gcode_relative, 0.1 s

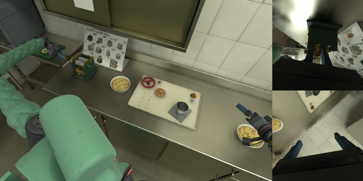R 604 -490 415, 80 34 -50, -6 87 49, 110. L 621 795 141, 18 -81 -55, 98 14 11, 24. Base. Camera 35 -197 999, 55 28 -79, 51 -86 5

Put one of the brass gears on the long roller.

T2 G91 G1 X-0.5 Y-1.7 Z0.2 A0.0 B0.0 C0.0 S0.0
